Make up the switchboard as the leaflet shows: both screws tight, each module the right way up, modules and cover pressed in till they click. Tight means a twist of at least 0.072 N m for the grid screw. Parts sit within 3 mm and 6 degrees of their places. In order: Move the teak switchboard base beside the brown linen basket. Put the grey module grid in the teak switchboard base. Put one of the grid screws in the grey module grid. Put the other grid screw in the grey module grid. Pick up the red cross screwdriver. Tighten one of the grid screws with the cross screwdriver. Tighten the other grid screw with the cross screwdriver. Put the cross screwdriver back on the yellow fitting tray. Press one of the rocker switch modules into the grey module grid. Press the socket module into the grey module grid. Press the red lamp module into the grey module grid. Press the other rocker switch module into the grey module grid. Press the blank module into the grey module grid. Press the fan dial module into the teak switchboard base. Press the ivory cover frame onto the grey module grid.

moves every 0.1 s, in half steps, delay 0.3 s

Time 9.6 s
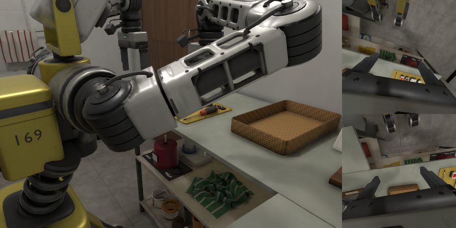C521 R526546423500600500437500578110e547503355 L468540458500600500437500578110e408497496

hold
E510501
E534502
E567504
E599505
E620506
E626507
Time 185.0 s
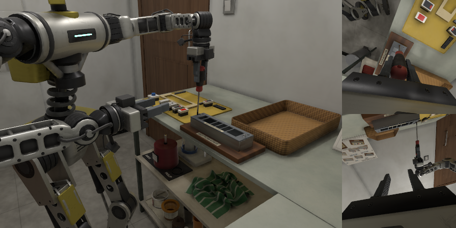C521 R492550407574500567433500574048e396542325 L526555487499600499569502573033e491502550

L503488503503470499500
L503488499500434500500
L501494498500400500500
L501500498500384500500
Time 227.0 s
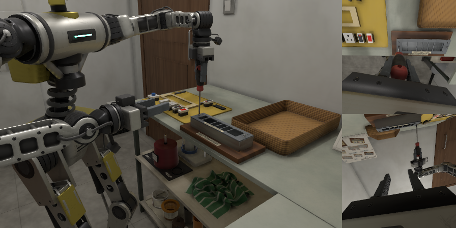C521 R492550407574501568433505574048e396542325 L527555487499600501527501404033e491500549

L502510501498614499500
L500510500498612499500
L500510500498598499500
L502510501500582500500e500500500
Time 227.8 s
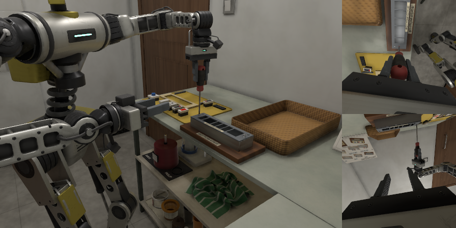C521 R492550407574501568433505574048e396542325 L527555487499600501408500461033e491500549

L500510500500574500500
L500510500500572500500
L502510501498572499500
L502508501498574499500
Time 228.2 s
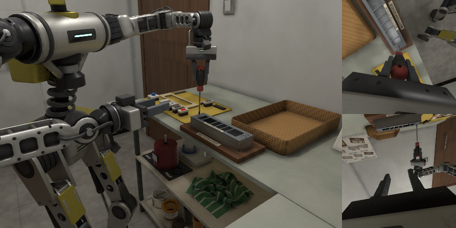C521 R492550407574501568433505574048e396542325 L527555487499600500402499521033e491500549

L502508501498574499500
L500508500500574500500e500498500
L500508500500572500500e500498500
L502508501500572500500e500500500
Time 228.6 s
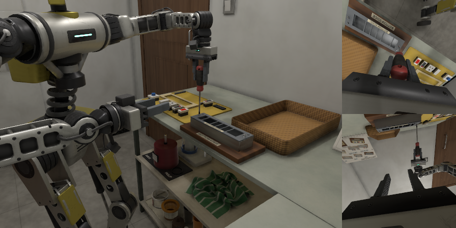C521 R492550407574501568433505574048e396542325 L527555487499600500426499568033e491500549

L502508501498574499500e497500503
L502508501498574499500
L500508500500574500500
L500508500500574500500
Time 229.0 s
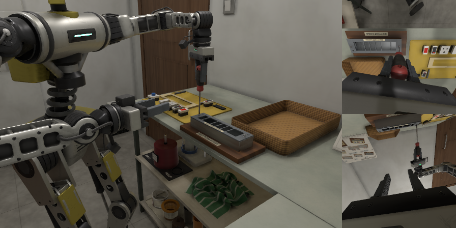C521 R492550407574501568433505574048e396542325 L527555487499600501464499593033e491500549

L500508500498574499500
L502508501498572499500
L502508501500572500500
L502508501500568500500
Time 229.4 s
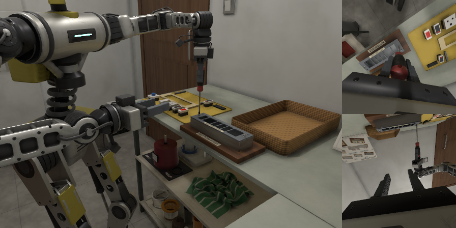C521 R492550407574501568433505574048e396542325 L527555487499600501524500597033e491500549

L500508500500544500500
hold
L500508500500504500500
hold
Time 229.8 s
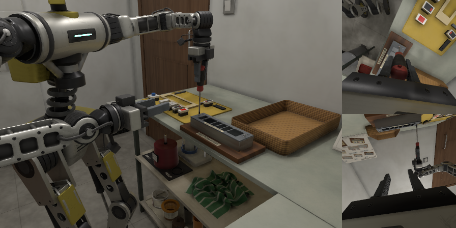C521 R492550407574501568433505574048e396542325 L527555487499600500567500574033e491501549

hold
L502500501498490499500
L502494501500472500500
L500492500500436500500e497488501
L500494500501402498500
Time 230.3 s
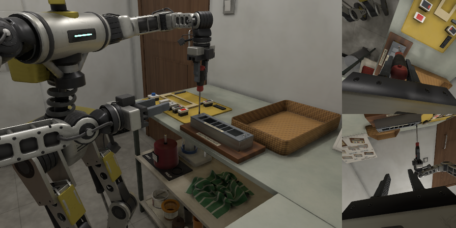C521 R492550407574501568433505574048e396542325 L527555487499600501569500572033e492501549

L500498500501386498500
L500500500500384500500
L500500500500382500500
L500500500500382500500
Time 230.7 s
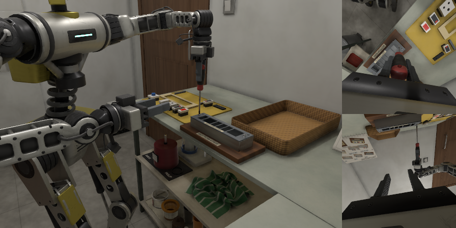C521 R492550407574501568433505574048e396542325 L527554487500600500530500595033e491500549

L500498500500382500500e501496498
L500498500500382500500
L500500500500382500500
L500502500500382500500e501498498
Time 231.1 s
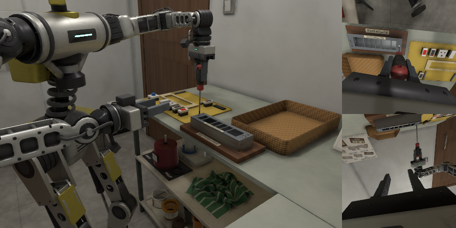C521 R492550407574501568433505574048e396542325 L527554487500600500446500584033e491500549

L500500500500382500500
L500498500500382500500
L499500502502382501500e501496498
L500500500502382501500
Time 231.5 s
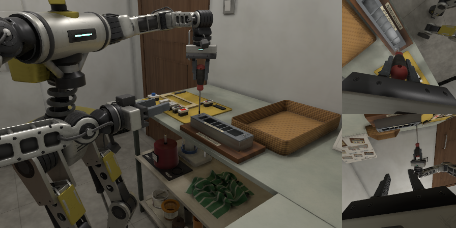C521 R492550407574501568433505574048e396542325 L527554487499600500403499523033e491500549

L501500498501382498500
L500500500500382500500
L500500500500382500500e501496498
L500498500502382501500
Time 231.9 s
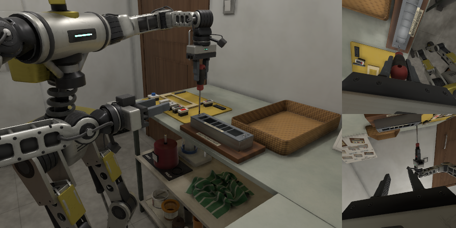C521 R492550407574501568433505574048e396542325 L527554487499600500428499431033e491499549

L500498500502382501500
L499500502500382500500e497496501
L500502500500382500500
L498504499500392500500
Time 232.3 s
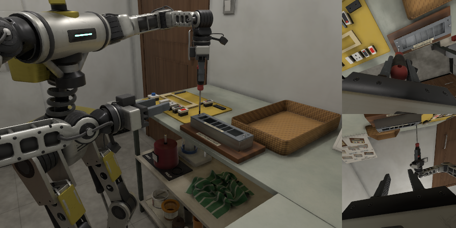C521 R492550407574501568433505574048e396542325 L527553487499600500508500400033e491499549

L498506499502432501500
L500506500500474500500
L500508500500496500500
L500510500
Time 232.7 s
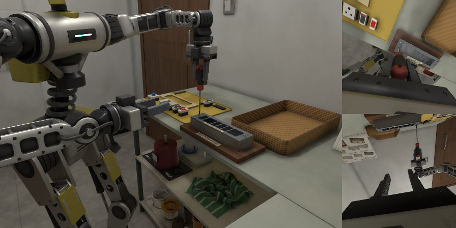C521 R492550407574501568433505574048e396542325 L527554487499600500580500440033e491499549

hold
hold
L502510501500530500500
L502510501500562500500
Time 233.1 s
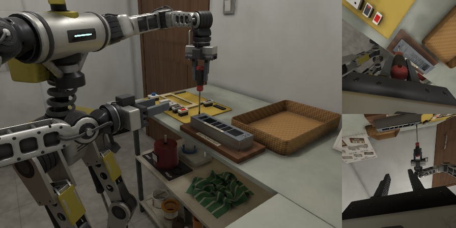C521 R492550407574501568433505574048e396542325 L527554487499600500586501450033e491499549

L502510501498574499500e497498503
L500508500498574499500
L500508500500576500500
L500508500500576500500
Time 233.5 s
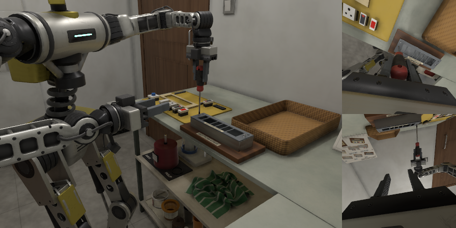C521 R492550407574501568433505574048e396542325 L527555487499600500569501427033e491499549

L502508501498576499500
L502508501498576499500
L502508501500574500500
L500508500500574500500
